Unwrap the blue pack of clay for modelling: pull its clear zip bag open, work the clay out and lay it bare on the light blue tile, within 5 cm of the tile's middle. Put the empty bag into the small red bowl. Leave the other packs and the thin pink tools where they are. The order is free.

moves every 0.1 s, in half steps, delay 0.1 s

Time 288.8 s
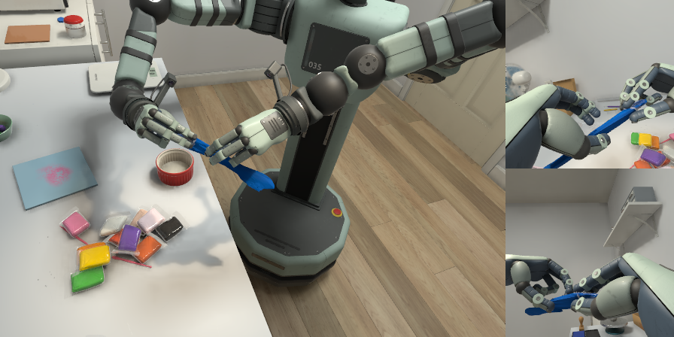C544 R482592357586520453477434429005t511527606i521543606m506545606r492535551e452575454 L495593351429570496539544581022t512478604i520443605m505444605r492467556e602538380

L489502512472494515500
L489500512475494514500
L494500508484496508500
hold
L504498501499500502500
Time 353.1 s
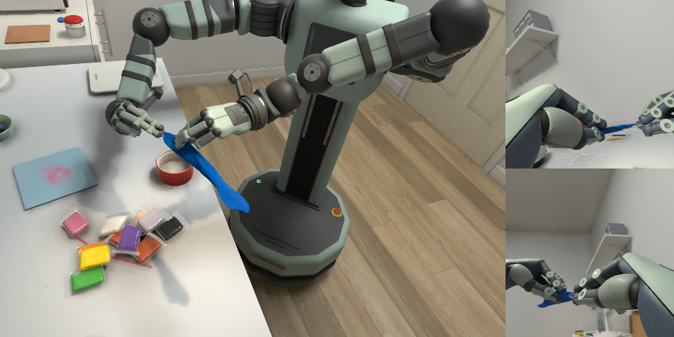C544 R467599368579501439463422450000t514534606i521543606m507543608r492537547e449593463 L480594358422560481530562572000t508469605i520463604m506455606r492464547e586544382

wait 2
R504496508
R507492510
R510490510
R509490509
R505492506
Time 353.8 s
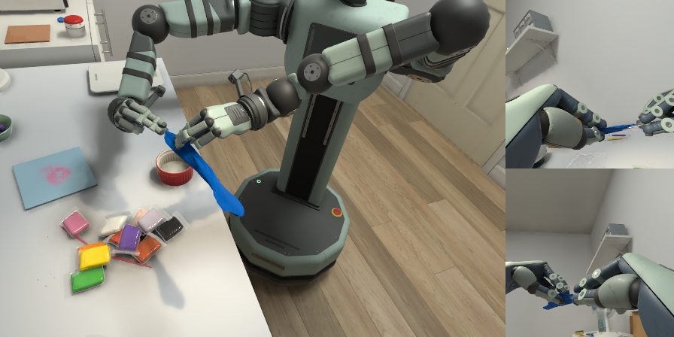C544 R468598370579501439463422450000t514534606i521543606m507543608r492537547e449591464 L480594358422560481530562572000t508469605i520464604m506455606r492464547e586544382

R504494505
hold
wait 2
R505494506
R510490507
R513488509
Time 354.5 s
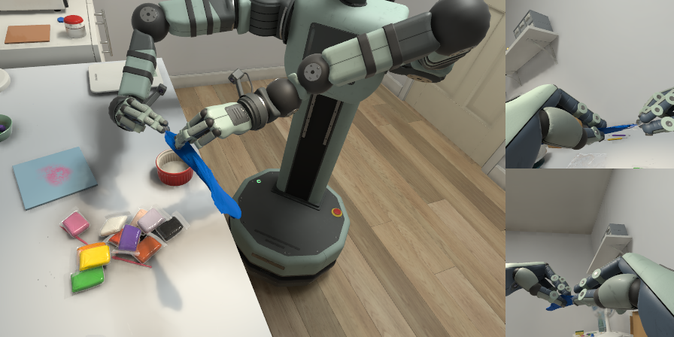C544 R469597370579501439463422450000t513534606i520543606m507542608r492537547e448590465 L480594358422559481530562572000t508468605i520464604m506455607r492464547e586544382

R513488509
R511490508
hold
Ri497490496 Lm497516491
Lt507471487
